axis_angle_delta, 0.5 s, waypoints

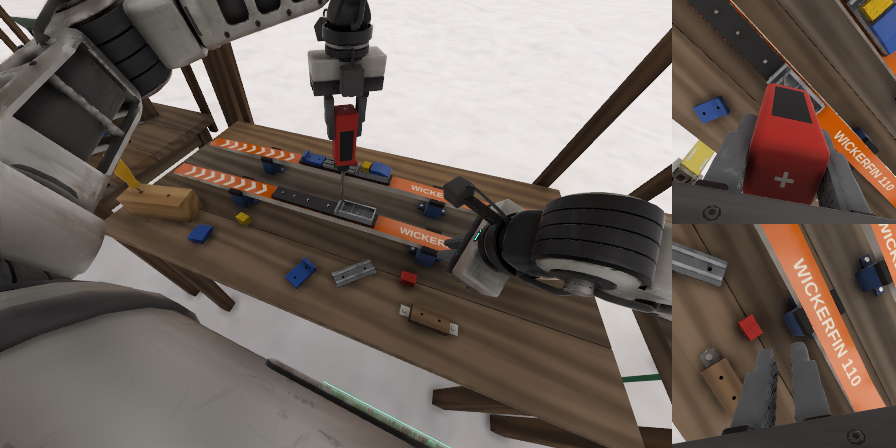R 370 -69 193, 45 22 -87, 88 -25 39, 13. L 488 172 297, 1 0 -100, 57 -82 0, 42. Base. Head 23 51. Camera 109 29 518, 57 24 -78, 39 -92 0

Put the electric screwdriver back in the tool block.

right position: 0.0 0.0 0.0; rotation: -0.66 0.63 -0.40 0.1
left position: 1.1 12.6 -0.2; rotation: 0.00 0.01 1.00 32.1; gripper: 2.8
base: 0.0 0.0 0.0
